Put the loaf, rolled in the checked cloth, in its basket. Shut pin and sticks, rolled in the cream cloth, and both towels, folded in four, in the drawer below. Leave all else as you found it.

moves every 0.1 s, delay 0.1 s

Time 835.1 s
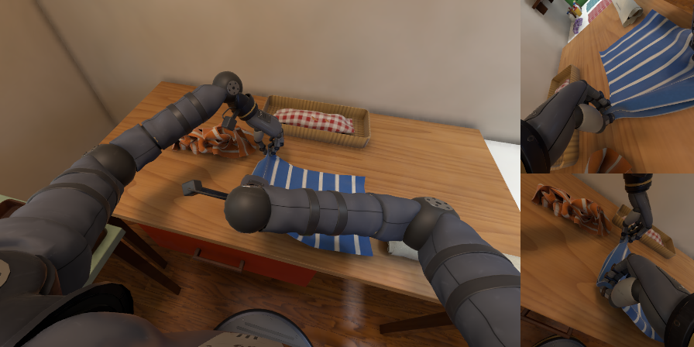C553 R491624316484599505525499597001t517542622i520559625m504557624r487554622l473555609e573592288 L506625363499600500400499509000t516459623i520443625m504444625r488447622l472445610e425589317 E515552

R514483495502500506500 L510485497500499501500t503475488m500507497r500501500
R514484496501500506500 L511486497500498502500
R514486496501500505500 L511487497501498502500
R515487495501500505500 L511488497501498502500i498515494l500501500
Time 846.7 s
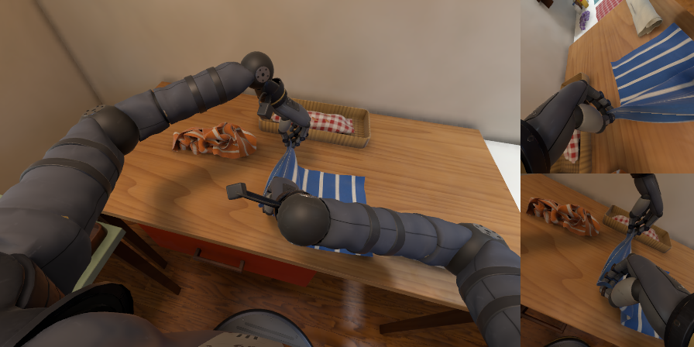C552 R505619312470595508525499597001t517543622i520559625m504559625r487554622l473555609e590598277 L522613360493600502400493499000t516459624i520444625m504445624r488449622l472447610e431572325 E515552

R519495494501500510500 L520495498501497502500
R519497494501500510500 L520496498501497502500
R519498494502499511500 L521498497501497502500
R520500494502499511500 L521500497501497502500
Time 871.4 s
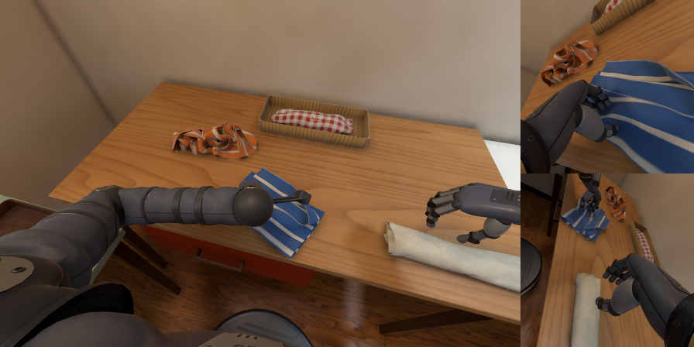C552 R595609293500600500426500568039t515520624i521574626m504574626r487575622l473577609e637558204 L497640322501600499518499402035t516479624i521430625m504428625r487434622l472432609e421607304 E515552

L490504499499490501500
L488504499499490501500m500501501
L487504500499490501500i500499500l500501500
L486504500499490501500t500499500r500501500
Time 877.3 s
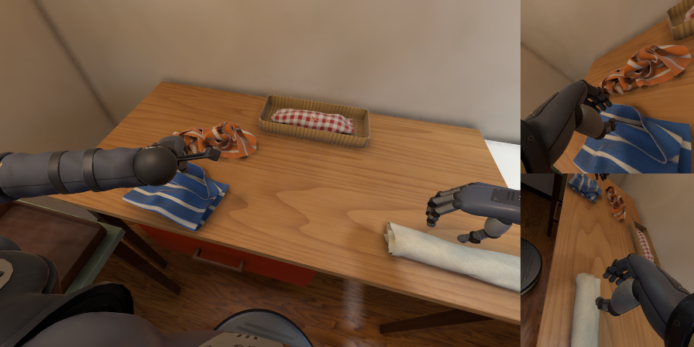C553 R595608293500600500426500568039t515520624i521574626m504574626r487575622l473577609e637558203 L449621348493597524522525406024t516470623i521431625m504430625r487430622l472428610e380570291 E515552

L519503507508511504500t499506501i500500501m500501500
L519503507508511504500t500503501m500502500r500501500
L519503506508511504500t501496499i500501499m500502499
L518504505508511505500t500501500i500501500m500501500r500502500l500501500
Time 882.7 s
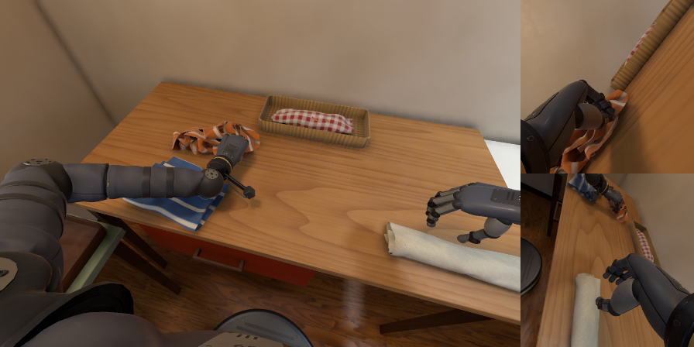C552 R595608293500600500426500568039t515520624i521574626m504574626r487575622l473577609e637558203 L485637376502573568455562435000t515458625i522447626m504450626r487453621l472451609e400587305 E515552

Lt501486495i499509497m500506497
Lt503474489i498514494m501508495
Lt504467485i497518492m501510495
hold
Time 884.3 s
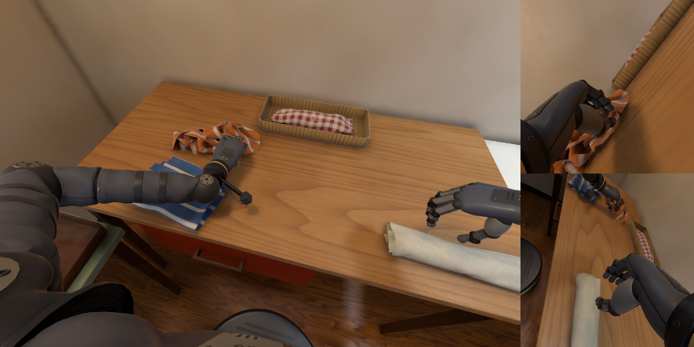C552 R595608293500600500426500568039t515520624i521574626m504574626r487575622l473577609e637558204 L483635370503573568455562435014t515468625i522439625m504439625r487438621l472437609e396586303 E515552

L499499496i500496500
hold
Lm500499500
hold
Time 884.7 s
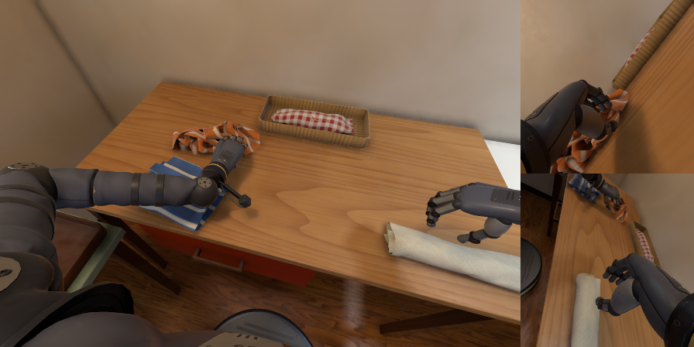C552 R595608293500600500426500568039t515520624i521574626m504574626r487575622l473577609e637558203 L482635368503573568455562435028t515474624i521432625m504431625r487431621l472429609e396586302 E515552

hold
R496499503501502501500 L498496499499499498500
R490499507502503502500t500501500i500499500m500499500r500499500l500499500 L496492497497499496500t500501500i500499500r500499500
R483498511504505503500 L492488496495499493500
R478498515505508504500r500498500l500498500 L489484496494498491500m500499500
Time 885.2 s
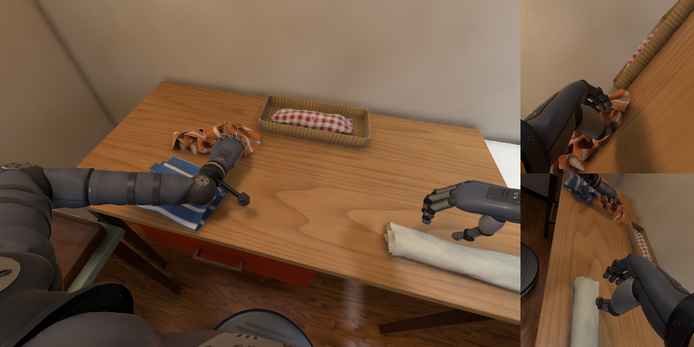C552 R592608295498600502428498570039t515520624i521574626m504574626r487575622l473576609e637559204 L481633367505575566458561433028t515475624i521432625m504431625r487431621l472429609e394585301 E515552

R475498517506509505500t500505499i500497499m500498499 L486482496492498490500
R472498518507509506500t500499500i500499500m500499500r500498500l500498500 L485482497492498489500l500499500
R471499518506509505500t500505500i500497500m500498500 L484482498492499490500
R471499518506508505500t500500501i500499500 L483484498493501493500t500501500i500499500r500499500
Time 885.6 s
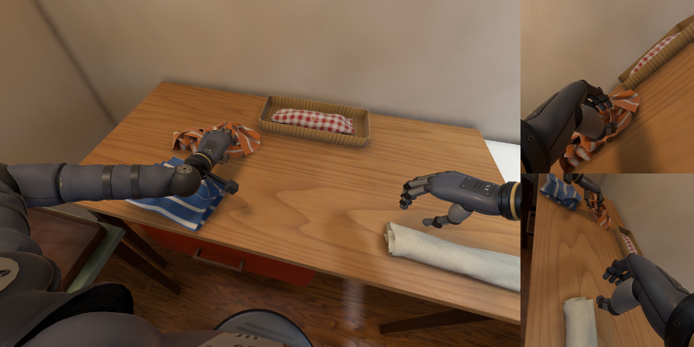C552 R581607303492599511439486578035t515522624i521572625m504572625r487573622l473574609e637564209 L476625365515580557469559425029t515475624i521431625m504431625r487430621l472429609e387579297 E515552

R471499518506505504500t500507499i500496499m500498499 L481484498495503497500
R471501518506504503500t500499500i500499500m500499500r500499500l500499500 L480484499497505500500m500499500l500499500
R470501517505503503500 L479484500497506502500
R470502517505503503500t500498500i500502500m500501500r500498500l500498500 L477485501497506502500t501501500
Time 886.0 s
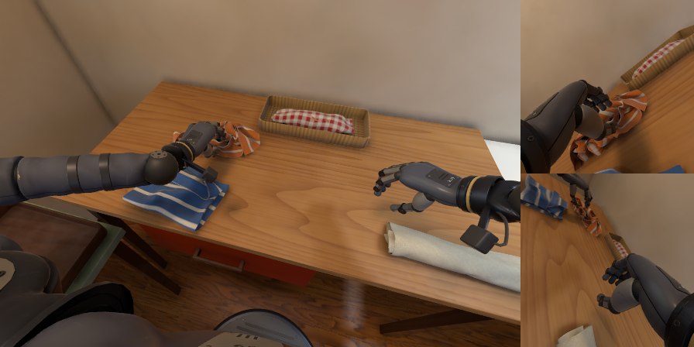C552 R568607311487597520446477581029t515525624i521569625m504570625r487572622l473574609e636574217 L468619364521584551467555423031t514476624i521430625m504430625r487430621l472428609e380571291 E515552

R469502517505503503500i499500500m500499500 L476485501497507501500
R469502517505503503500t500499500i500501500m500501500 L475485501497507501500i500499500r500499500
R469502516505503503500t500506499i500496500m500498500 L474485502497506502500
R469503516505504503500t500501500i500498500m500498500r500499500l500499500 L475486502497506502500t500501500m500499500l501499500
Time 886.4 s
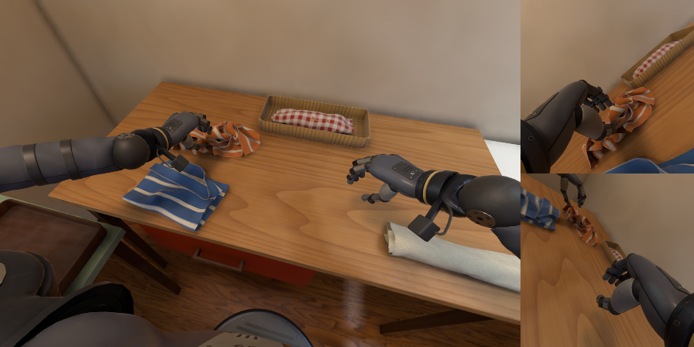C552 R555608319484595527451469581031t515524624i521570625m504571625r487570622l473572609e630587229 L458612365523586545459551424032t515477624i521430625m504430625r487429621l472427609e373562282 E515552

R469504516505503503500t500506499i500497499 L475487502497506502500
R470503516505503502500t500499501i500499500m500498500r500498500l500498500 L475488502497506501500i500499500l500499500
R472503515505503502500t500505499i500497499 L478490502498506501500
R475503513504503502500t500498501i500500501 L481492502498505501500
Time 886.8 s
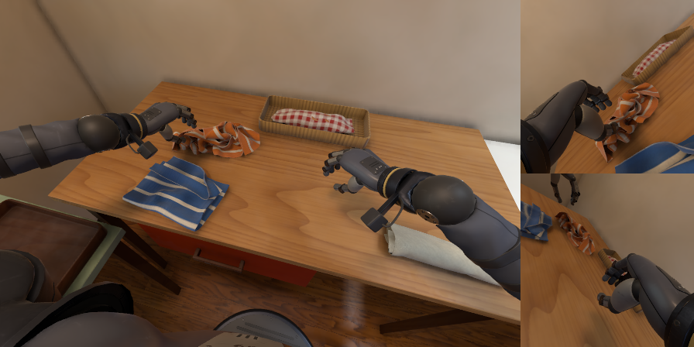C552 R542609326482592534456461581025t515528624i521567625m504568625r487568622l473571609e621599239 L447607365525589539451547426034t515477624i521429625m504429625r487429621l473426609e369556274 E515552

R477503512504502502500t500504499i500499500m500499500 L483493502498505501500t500501500r500499500l500499500
R477503512504502502500t500499500i500502500 L485494502498505501500
R476503512504503503500t500499500i500500501r500499500l499499500 L485494502498505502500
R473503513504503502500t500501500i500499500 L484495502498505502500
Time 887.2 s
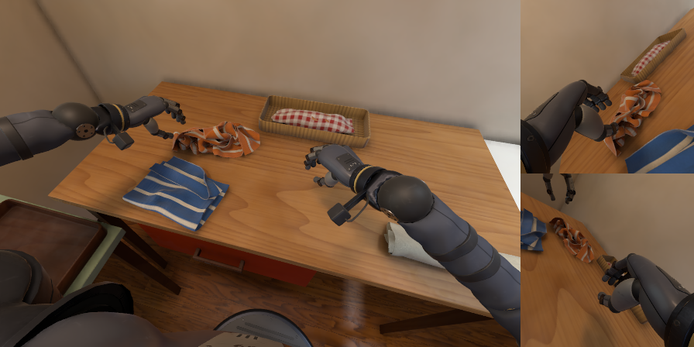C552 R532611331480590540460455580022t515529623i521567625m504567625r487568622l473570609e612607246 L440604366526590535445544429035t515478624i521428625m504429625r487428621l472426609e368554271 E515552

R470504514504502502500t500498501i500499500m500499500l500499500 L483495502498506501500
R467505515504501502500t500503500i500498499e470515515 L482496503498506501500
R466506515504501502500t500499500i500500501r500499500l500499500e469513514 L482495503499506501500
R466505515504502501500t500503500i500499500e467513513 L482496503499506501500
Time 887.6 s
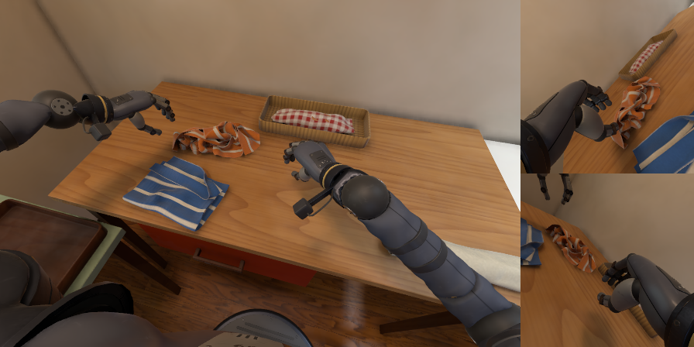C552 R519612338479586545464450578021t515529624i521565625m504566625r487567621l473569609e599614252 L433602367527591530439541432035t515478624i521428625m504429625r487428621l472426609e368553269 E515552

R466506514504502501500t500499500l500499500e465514511 L482496502499506501500
R465507513505502502500t500499501e465513509 L482496502499506501500
R465508514505502502500m500499500r500499500l500499500e465511507 L482496503500506501500
R466508514504502502500t500503499i500499500 L483496503500506501500
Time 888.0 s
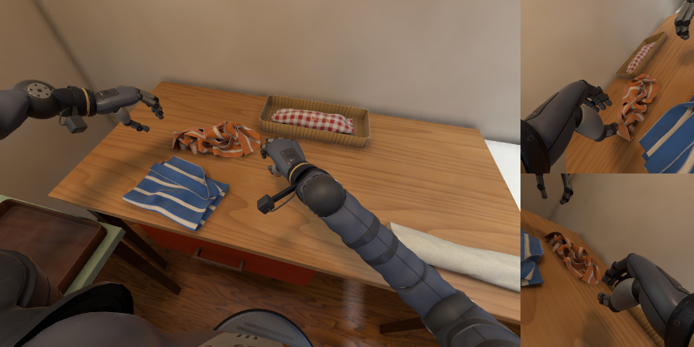C552 R504615344478583551467444576021t515529624i521564625m504566625r487566621l473568609e585620257 L425600368528592527433539437035t515478624i521428625m504429625r487428621l472426609e368553269 E515552

R467508514504502502500t500501500i500500501l500499500 L484497503499505501500
R467509513504501502500 L485497503499505501500
R468510513504501501500m500499500l500499500 L486498503499506501500
R470511514504502501500e470503503 L488498503499506501500
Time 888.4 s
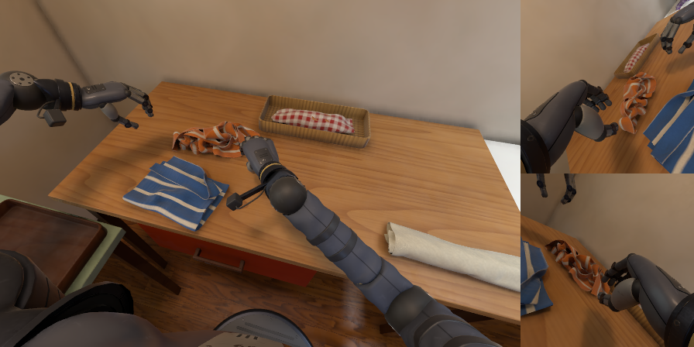C552 R490619350477580556470439574020t515530624i521565626m504565625r487565621l473567609e570623259 L418599369529593524427538443035t515478624i521428625m504429625r487428621l472426609e368553270 E515552

R471512514504502502500i500499499r500499500e477497508 L490498502499505502500
R473512514504502502500e484493513 L492498501499505501500
R475512515504502502500t500501500i500499500m500499500l500499500e486490516 L494498501499506501500
R478514515504501502500e488489516 L496499501499505501500
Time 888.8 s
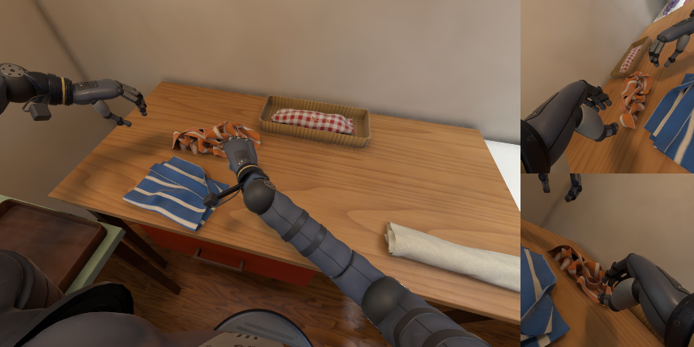C552 R477623357477576561474435571019t515530625i521564625m504564625r487564621l473567609e559622263 L414599370530593520422536449035t515478624i521428625m504429625r487428621l472426609e369554273 E515552

R480516516e489487517 L498499501499503501500
R484519517e490486518 L499500500499502501500
R487520518501500500500e490484518 L500500500
R492519515e492485516
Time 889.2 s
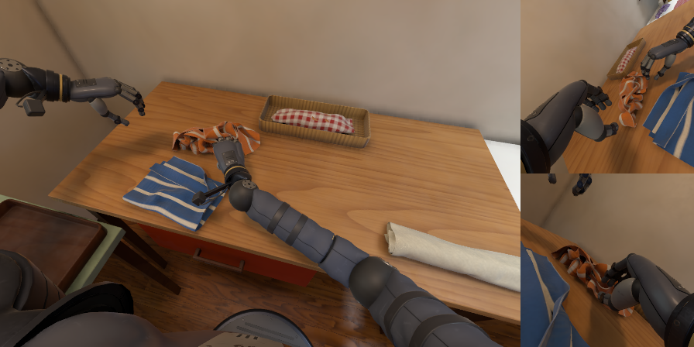C552 R469631364477574564475432569017t515531624i521563626m504563625r487564621l473566609e554617270 L413598370529594518419534452035t515478624i521428625m504429625r487428621l472426609e370555275 E515552

R495514511e494488513
R497508506e497493508
hold
hold
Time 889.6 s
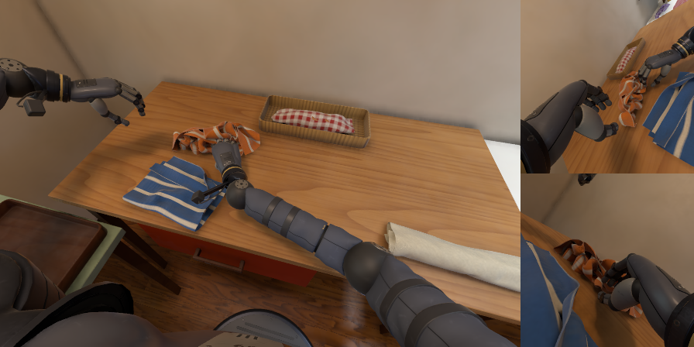C553 R467636368477573564475432569017t515531624i521563626m504563625r487564621l473566609e551612275 L413598370529594517419534452035t515478624i521428625m504429625r487428621l472426609e370555275 E515552

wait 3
R501500500
hold
R501499500
hold
hold
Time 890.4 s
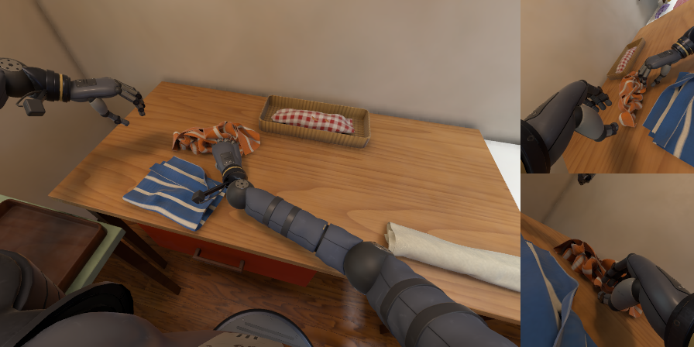C552 R467636368477573564475432569017t515531624i521563626m504563625r487564621l473566609e552612275 L413598370529594517419534452035t515478624i521428625m504429625r487428621l472426609e370555275 E515552

hold
R499500500
R497501501t500499500i500501500m500501501l500501500e498495504
R495501502e496493506
R494502503500501501500m500501500r500501500e494493507
R493502504e493493506
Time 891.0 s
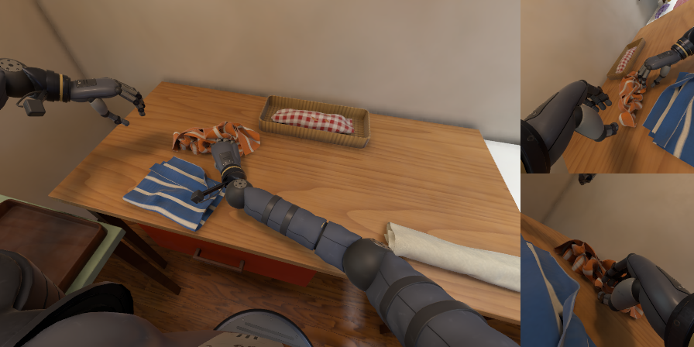C552 R466636369477573564475432569019t515530624i521564626m504564626r487564621l473566609e551610277 L413598370529594518419534452035t515478624i521428625m504429625r487428621l472426609e370555275 E515552

R494501504500500500500e494492507
R497501502e499489509
R499500501e503486512
Re504483514
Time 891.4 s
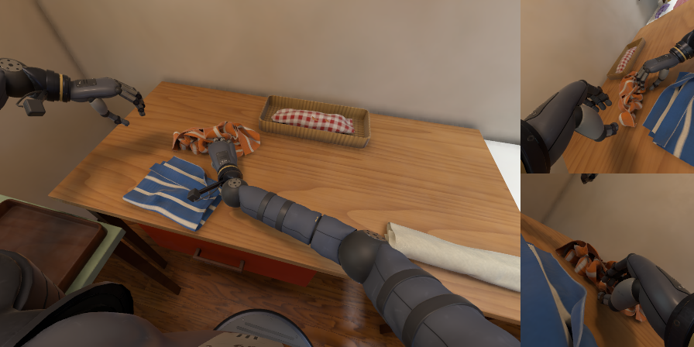C552 R464637370477573564476432569019t515530624i521564626m504564625r487565621l473567609e549607280 L413598370529594517419534452035t515478624i521428625m504429625r487428621l472426609e370555275 E515552

Re504482514
R500500501t500499500l500501500
R498501503
R497501504
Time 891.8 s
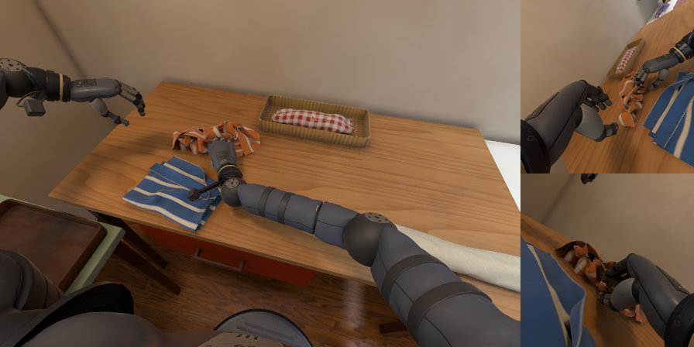C553 R464637370477573564476432569020t515529624i521564626m504564625r487565621l473567609e550600285 L413598370529594517419534452035t515478624i521428625m504429625r487428621l472426609e370555275 E515552

R497501505
R498502506
R499501507
R500501508
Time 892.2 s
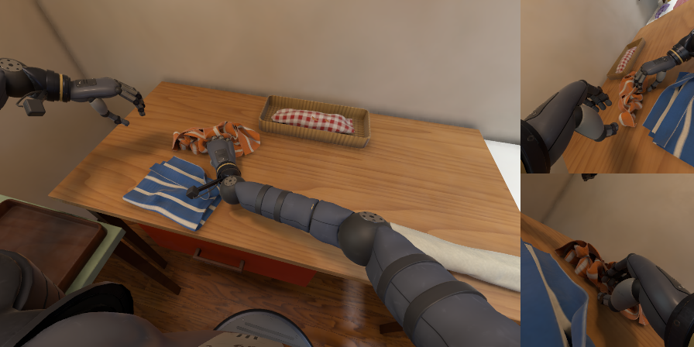C552 R463638373477573564476432569020t515529624i521564626m504564625r487565621l473567609e547600285 L413598370529594517419534452035t515478624i521428625m504429625r487428621l472426609e370555275 E515552

R501500508
R501500508
R502500507e496494504
R501500506e497492504
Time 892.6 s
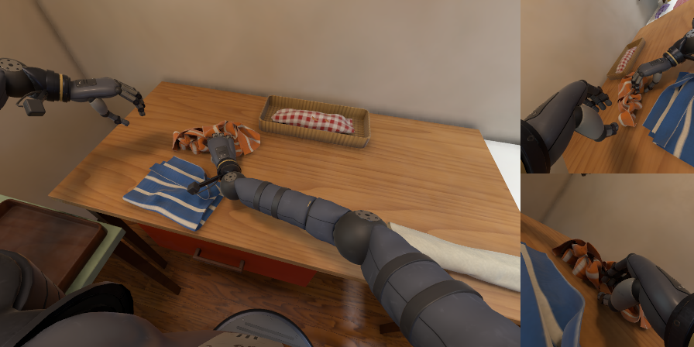C552 R463638376477573564476432569020t515529624i521564626m504564625r487565621l473567609e545599285 L413598370529594518419534452035t515478624i521428625m504429625r487428621l472426609e370555275 E515552

R502500505e497493505
R501500503e498495503
Re499498501
hold
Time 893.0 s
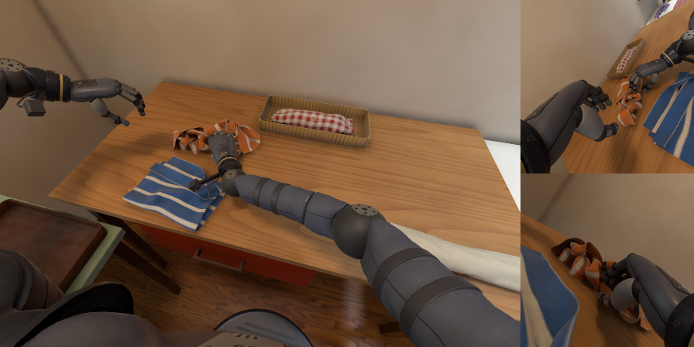C552 R463638378477573564476432569020t515529624i521564626m504564625r487565621l473567609e544596287 L413599370529594517419534452035t515478624i521428625m504429625r487428621l472426609e370555275 E515552

hold
Rt500499500
L500499500
Re502502502 Le500503499
Rt500498500e504505503 Le500507499
Re505507504 Le500511499
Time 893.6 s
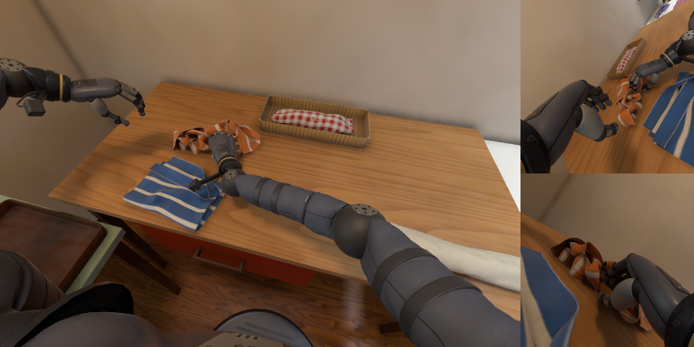C552 R463638378477573564476432569020t515529624i521564626m504564625r487565621l473567609e544596287 L413598370529594517419534452035t515478624i521428625m504429625r487428621l472426609e370554275 E515552

R500499500e506508505 L501499500e500513499
R500499500t499498501e506509505 Le500515499
Re506510505 Le500516500
Re506510505 Le500517500
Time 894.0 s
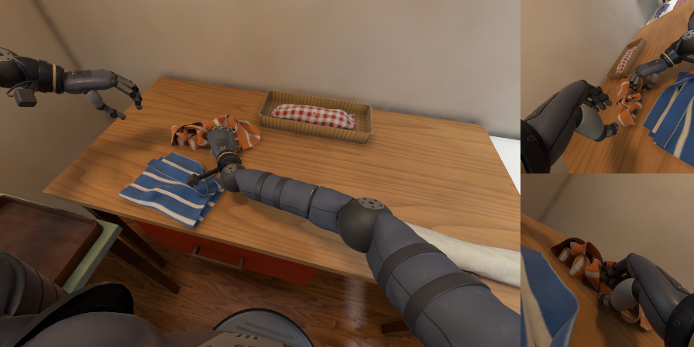C552 R463632378477573564476432569020t515529624i521564626m504564625r487565621l473567609e547593289 L413592370529594518419534452035t515478624i521428625m504429625r487428621l472426609e370554275 E515552

Re506511505 Le500517500
Re506511505 Le500517501
Re505510505 Le501518501
Re505510505 Le501518502
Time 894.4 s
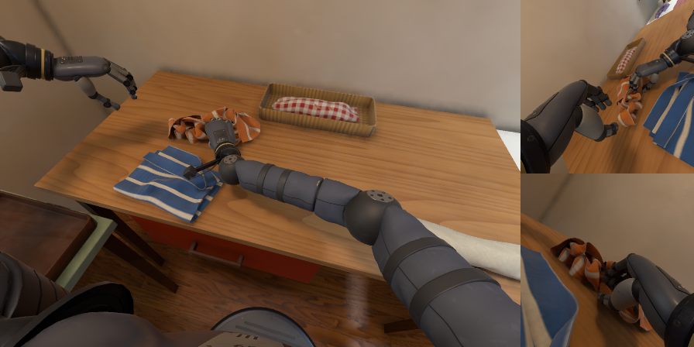C552 R463624378477573564476432569020t515529625i521564626m504564625r487565621l473567609e549590291 L413584370529594518419534452035t515478624i521428625m504429625r487428621l472426609e370553275 E515552

Re504510505 Le501518502
Re504510505 Le501518502
Re504510505 L500500500e501518503
Rt500499500e504509505 Le501518504
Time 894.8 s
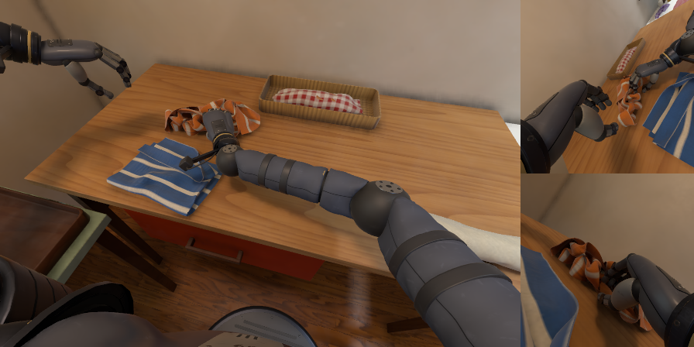C552 R463615378477573564476432569020t515529625i521564626m504564625r487565621l473567609e551586293 L413576370529594517419534452035t515478624i521428625m504429625r487428621l472426609e370553276 E515552

R500501500e502507504 Le501515503
Re501505502 Le501510502
Rt500498500 L500501500
Re500502500 L500501500e500502500
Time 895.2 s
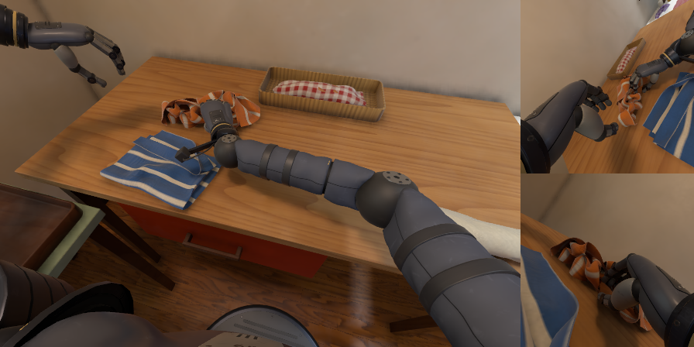C553 R463609378477573564476432569020t515529624i521564626m504564625r487565621l473567609e553582294 L413569370529594518419534452035t515478624i521428625m504429625r487428621l472426609e371552278 E515552

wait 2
Rt501498500
hold
Ri500501500m500501500r500501500
R500500500499500500500
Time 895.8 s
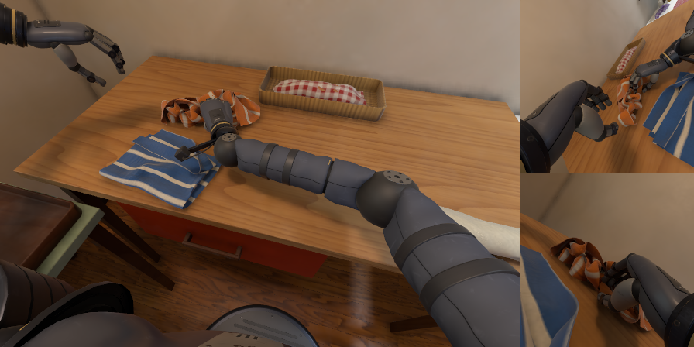C552 R463608378477573564476432569021t515529624i521564626m504564625r487565621l473567609e553582294 L413569370529594517419534452035t515478624i521428625m504429625r487428621l472426609e371552278 E515552

R501500501497500500500t500497501i500502500m500502500r500501500l500501500
R501500502494499499500r500501500
R502500502492498498500t500495501i500502500m500502500r500502500l500502500
R502499502491497498500
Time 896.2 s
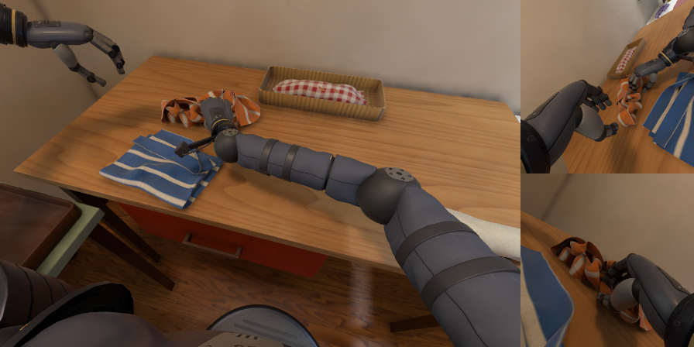C552 R463608379477577560474436573023t516528624i521566626m504566625r487567621l473568609e553581295 L413569370529594517419534452035t515478624i521428625m504429625r487428621l472426609e371552278 E515552

R502500503490498498500
R502500503489498498500t499495500
R501501503489498497500
R501501503489498497500t498495500
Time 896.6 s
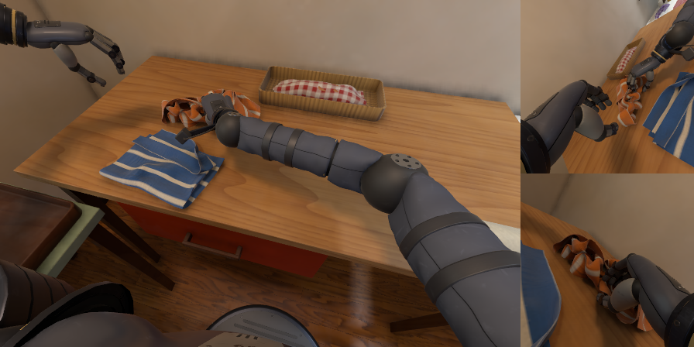C552 R464608379478586546470449580026t516526624i521567626m504567625r487568621l473569609e553575297 L413569370529594517419534452035t515478624i521428625m504429625r487428621l472426609e371552278 E515552

R501502502490498497500
R501502502490498498500
R501502502491498498500
R501502502493499498500
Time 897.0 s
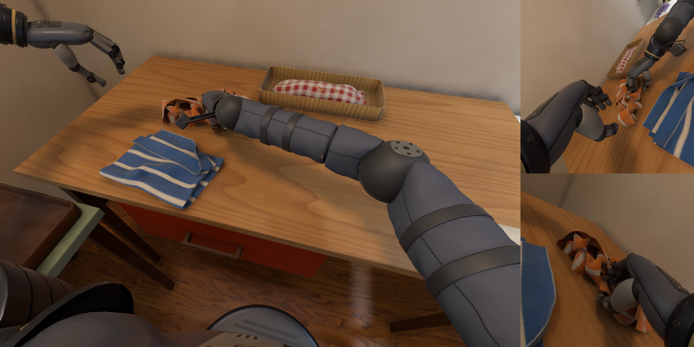C552 R464609380480592533466462586026t515526624i521567626m504567625r487568621l473569609e550569298 L413569370529594518419534452035t515478624i521428625m504429625r487428621l472426609e371552278 E515552

R501502501494499498500
Rt498497501
R500501500
hold
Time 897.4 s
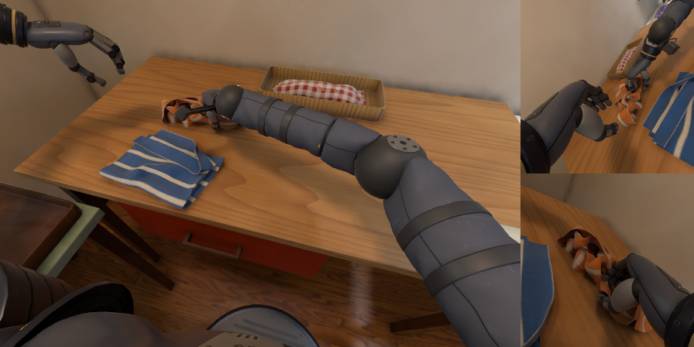C552 R464609380482595526464469588026t515526624i521567626m504567625r487568621l473569609e548566298 L413569370529594518419534452035t515478624i521428625m504429625r487428621l472426609e371552278 E515552

hold
R501502501t499500501i500498500m500498500r500498500l500499500
R501503502t500504499i500496499m500499499r500493500l500494500
R500503503t501514497i500491498m500496499l500493500
R499504504t501517495i500490497m500496499r500494500
R499502503t502522492i500488496m500494498
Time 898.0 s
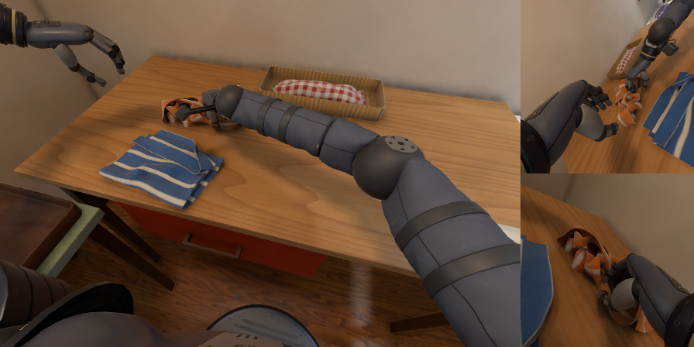C552 R464610380482595526464469588014t515534623i521561624m504564624r487562622l473564609e547566298 L413569370529594517419534452035t515478624i521428625m504429625r487428621l472426609e371552278 E515552

Rt502519492i499489496m500494498r500497500l500498500
R500500501i499490497m500495499l500498500
R499501502t502513495i499491497m500495499r500498500l500498500
R499501503i500490497m500494499r500497500l500498500
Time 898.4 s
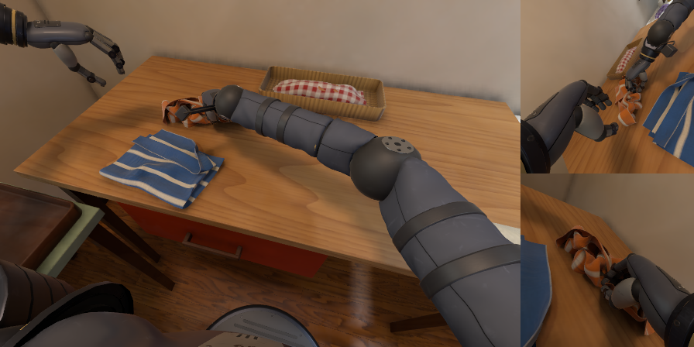C552 R464610381482595526464469588001t515543620i521557623m504561624r487559622l473561609e546567298 L413569370529594517419534452035t515478624i521428625m504429625r487428621l472426609e371552278 E515552

R498501503t503515494i500489497r500497500l499497500
R499501503m501493498r501497500
Rt502516493i499488496r501497499l500497500
Rt502517492i498488495m501493497r500497499
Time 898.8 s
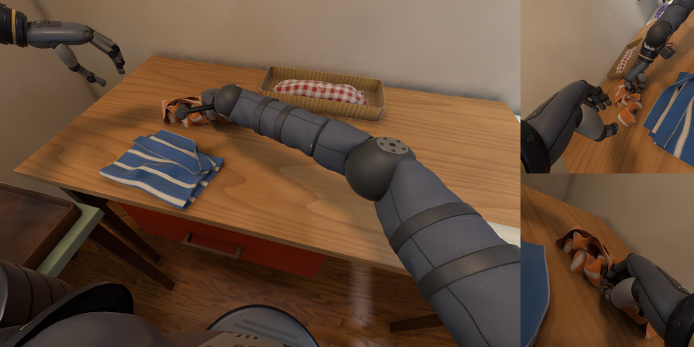C552 R463610382482595526464469588000t516543621i522556624m504559624r487557622l472558609e544567298 L413569370529594518419534452035t515478624i521428625m504429625r487428621l472426609e371552278 E515552

Rt502518492l500498500
Ri499487495r500498500
hold
Rm500492498r500498500l500499500
hold
Rt502519492m500492497r500497499
Ri498486495m501492497l500499500
R500500500
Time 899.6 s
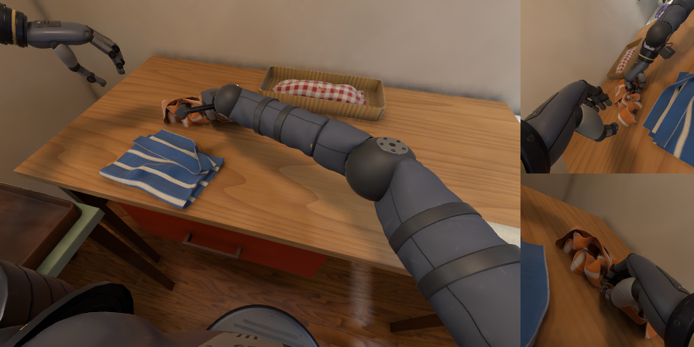C552 R463610382482595526464469588000t516543622i522556625m504559625r487554622l472555609e544567298 L413569370529594517419534452035t515478624i521428625m504429625r487428621l472426609e371552278 E515552

R501496498t502520491l500499500
R502491496i499485494m501491496r501497500l500499500
R503483494501500501500l500499500
R504477493502500501500r500498500l500499500
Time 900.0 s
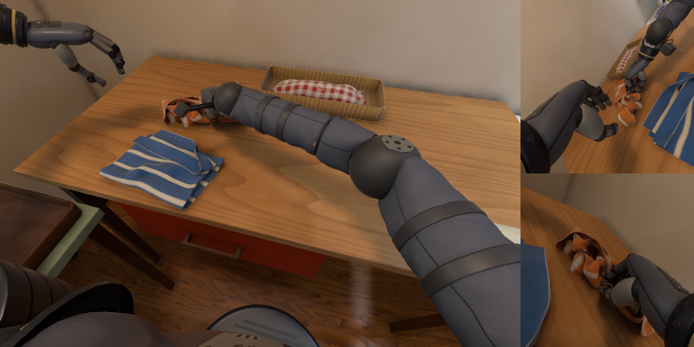C553 R464608381482595526464469588000t515543622i521556625m504559626r488552622l472554609e546566298 L413569370529594517419534452035t515478624i521428625m504429625r487428621l472426609e371552278 E515552

R505473493502500501500t503521490m500490496
R507472495502500501500
R508471497502501501500 L500499500
R508471497502501501500e512484502
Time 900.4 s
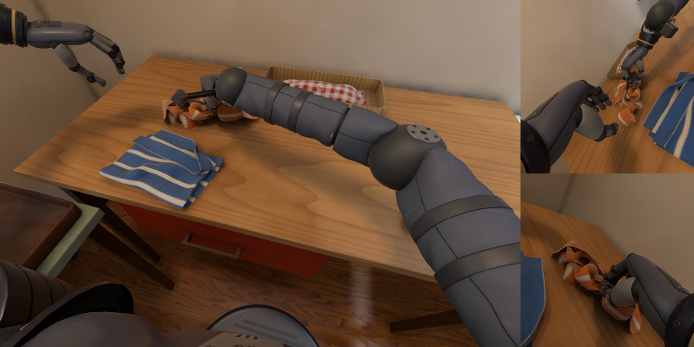C552 R466596379480593529465465587000t515543622i520556625m503558626r487551622l473553609e552562299 L413569370529594517419534452035t515478624i521428625m504429625r487428621l472426609e371552278 E515552

R509471497502502501500i499484494 L500498500
R510471497 L500497500
R511471497501502501500l500499500e512477500 L500497500e500500502
R510471497502502501500t504522490m501490496r500499500e512473499 L501497500e501500500
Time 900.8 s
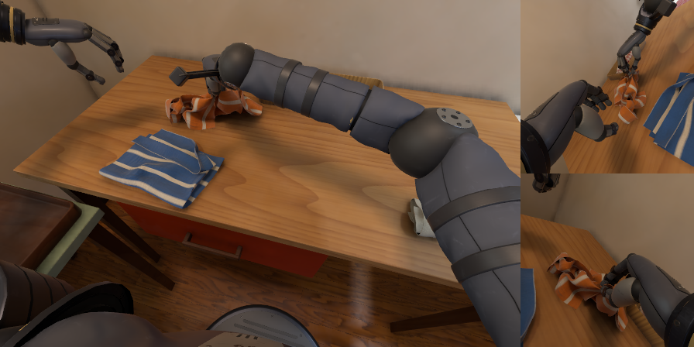C552 R470584378479592532468463587000t515542622i519555626m503558626r487551622l473553609e557556300 L413568370529594518419534452035t515478624i521428625m504429625r487428621l472426609e371552278 E515552

R511472496502502501500e512478498 Le500499500
R511472496502502500500 L500497499
R512472497502502500500 L500496500
R512472497502502501500i500484493e511482497 L500497500m500499500
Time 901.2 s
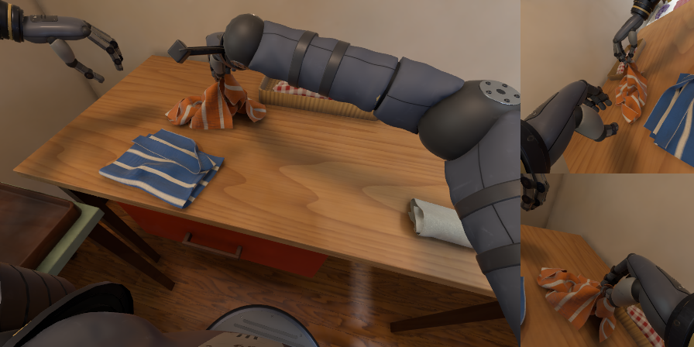C552 R475572376480591536471460587000t515542622i519555626m503558626r487550622l473552609e562546299 L413566370529594517419534452035t515478624i521428625m504429625r487428621l472426609e371551278 E515552

R513473497502502501500e512480496 L501497500501500499500
R513473496502502501500e511482496 L501497499501501498500i500499500
R513474496502502501500e510479495 L501497498501501498500
R514473497502502501500 L502498498501501498500t500501500r500499500l500499500
